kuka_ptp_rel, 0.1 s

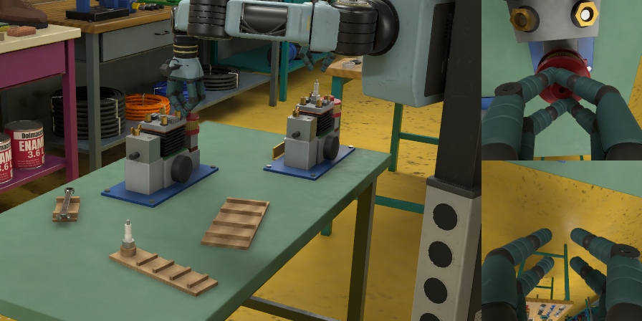R joints 96 43 -97 92 78 -92 16, 546 -248 221, 16 -25 -96, 84 54 0, 19, tips 19 -18 131, 19 17 131, -19 17 131, -19 -17 131. L joints 93 39 -103 76 -85 79 50, 559 233 160, 0 -1 -100, 97 24 0, 0, tips 19 -1 127, 19 -10 132, -19 2 126, -19 7 132. Torso joints 718. Base. Camera -837 1414 648, 67 -67 -32, -69 -72 3

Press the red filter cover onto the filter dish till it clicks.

R: PTP_REL {A1 -0.03, A2 -0.14, A3 -0.01, A4 -0.26, A5 0.02, A6 0.02, A7 -0.12}
R: GRIP(18.4)
L: PTP_REL {A1 -0.23, A2 -0.26, A3 -0.01, A4 -0.48, A5 0.01, A6 -0.13, A7 -0.22}
